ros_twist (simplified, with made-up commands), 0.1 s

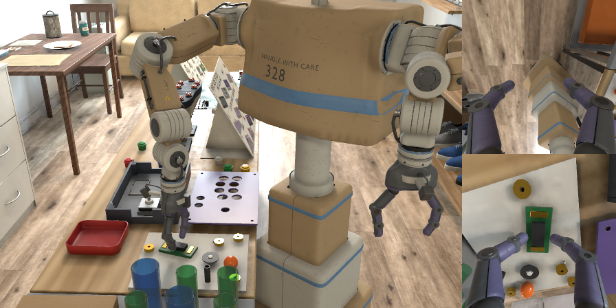R 400 -138 42, 0 0 -100, -94 -34 0, 34, tips 0 -25 146, 0 25 146. L 262 363 212, 0 0 -100, 67 -75 0, 78, tips 0 48 146, 0 -47 147. Base. Camera 1067 628 749, -68 -60 -43, -65 76 -2

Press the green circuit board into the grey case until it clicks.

right_twist: {linear: {x: 0.002, y: -0.005, z: -0.028}, angular: {x: 0.00, y: 0.00, z: 0.00}}
right_gripper: {position: 0.034}
right_thumb: {thumb_x: 0.000, thumb_y: 0.000, thumb_z: 0.000}
right_index: {index_x: 0.000, index_y: 0.000, index_z: 0.000}
left_twist: {linear: {x: 0.000, y: 0.000, z: 0.000}, angular: {x: 0.00, y: 0.00, z: 0.00}}
left_gripper: {position: 0.078}
left_thumb: {thumb_x: 0.000, thumb_y: 0.000, thumb_z: 0.000}
left_index: {index_x: 0.000, index_y: 0.000, index_z: 0.000}
cmd_vel: {linear: {x: 0.000, y: 0.000}, angular: {z: 0.00}}
